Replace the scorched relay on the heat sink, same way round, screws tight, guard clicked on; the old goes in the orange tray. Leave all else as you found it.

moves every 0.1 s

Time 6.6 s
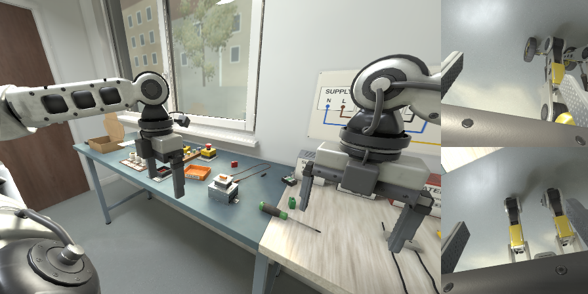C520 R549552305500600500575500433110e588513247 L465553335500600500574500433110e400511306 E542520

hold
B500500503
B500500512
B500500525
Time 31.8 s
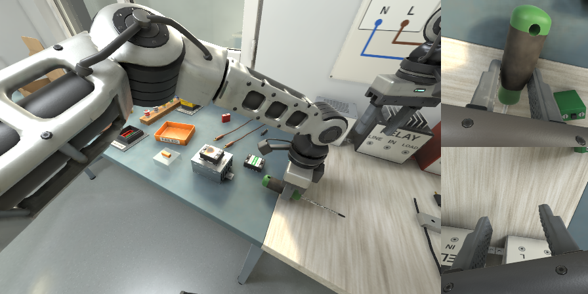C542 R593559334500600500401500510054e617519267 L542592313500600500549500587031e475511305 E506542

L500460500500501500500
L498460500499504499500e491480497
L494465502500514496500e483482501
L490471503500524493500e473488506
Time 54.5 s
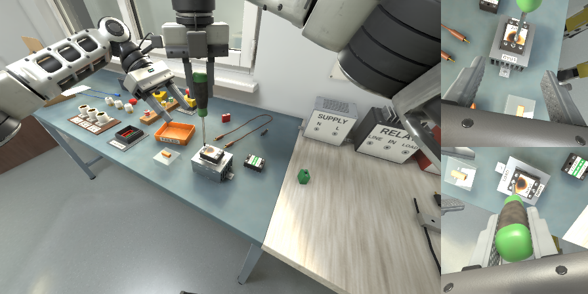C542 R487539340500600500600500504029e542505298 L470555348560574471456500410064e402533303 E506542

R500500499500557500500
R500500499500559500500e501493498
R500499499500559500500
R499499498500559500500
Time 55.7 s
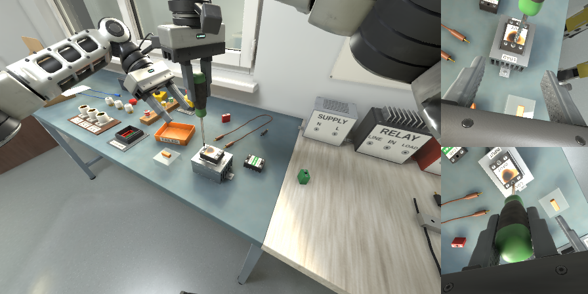C542 R486539339500600500416500446029e541501296 L470555348560574471456500410064e402533303 E506542

R500499501500560500500
R499499501500559500500
R499500501500559500500
R500500501500559500500
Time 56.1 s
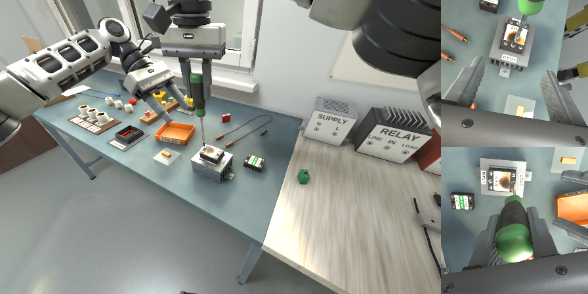C542 R486539340500600500405500530029e541499295 L470555348560574471456500410064e402533303 E506542

R501500501500560500500e498493496
R501500501500560500500
R501499501500559500500
R501500501500555500500
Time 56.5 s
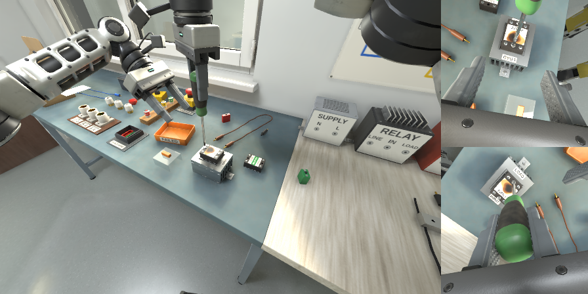C542 R486539340500600500462500592029e540496294 L470555348560574471456500410064e402533303 E506542

R500501500500535500500
R500502500500513500500
R500505500
R500507500
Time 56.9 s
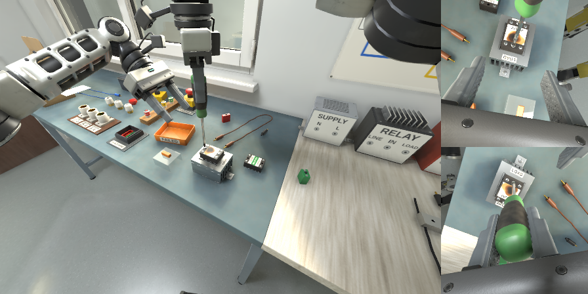C542 R486540340500600500482500598029e540496294 L470555348560574471456500410064e402533303 E506542

hold
R500502500
hold
hold
R500502500500476500500
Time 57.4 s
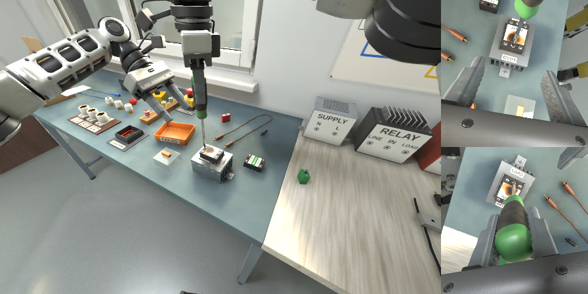C542 R486541340500600500479500598029e540496294 L470555348560574471456500410064e402533303 E506542

R499502500500452500500
R499502499500441500500
R499502499500440500500
R500502499500439500500
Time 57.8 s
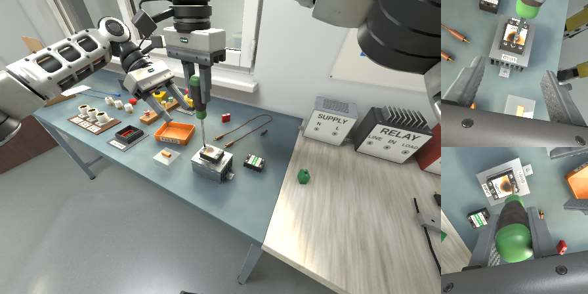C542 R486541340500600500413500549029e541498295 L470555348560574471456500410064e402533303 E506542

R500502499500439500500
R500502499500440500500
R500502499500440500500
R500502500500440500500
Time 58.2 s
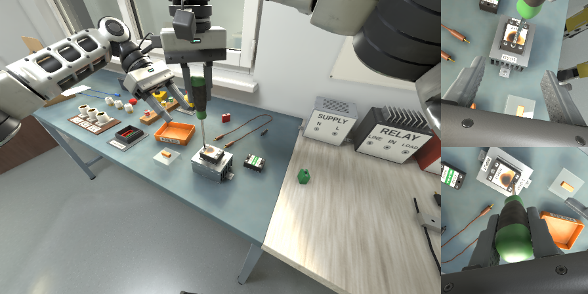C542 R486540339500600500407500464029e542500296 L470555348560574471456500410064e402533303 E506542

R501502500499439500500
R501502500499439500500
R501502500500440500500
R501502500500440500500
